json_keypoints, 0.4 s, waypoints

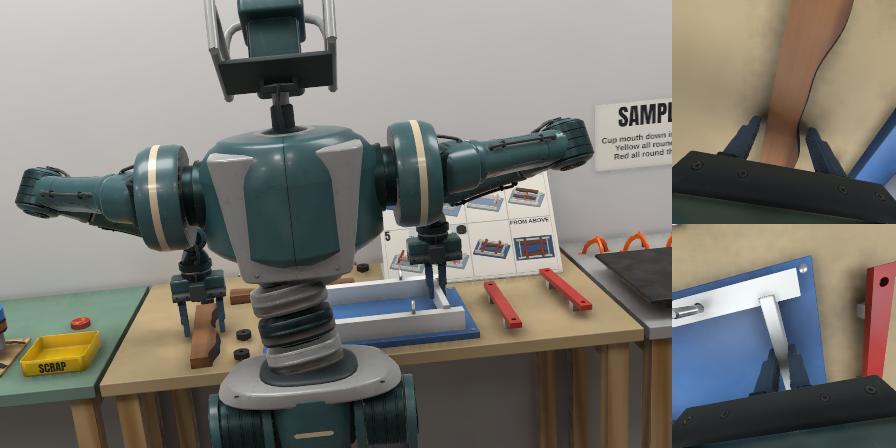R 315 -278 948, -1 -1 -100, 0 -100 1, 13. L 315 225 919, 0 0 -100, 8 -100 0, 63. Base. Camera -1257 -45 1550, 96 -2 -26, -4 -99 -9
{"right": {"points": [316.0, -277.7, 1067.8, 314.7, -261.8, 947.7, 314.7, -294.8, 947.9]}, "left": {"points": [315.2, 225.1, 1038.8, 318.7, 183.5, 918.7, 311.7, 266.7, 918.8]}, "base": [0.0, 0.0, 0.000]}

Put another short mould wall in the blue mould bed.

{"right": {"points": [316.0, -277.6, 1060.8, 314.7, -268.3, 940.7, 314.7, -288.3, 940.9]}, "left": {"points": [314.7, 225.5, 1038.8, 318.2, 184.0, 918.8, 311.2, 267.2, 918.8]}, "base": [-0.1, -0.1, 0.000]}
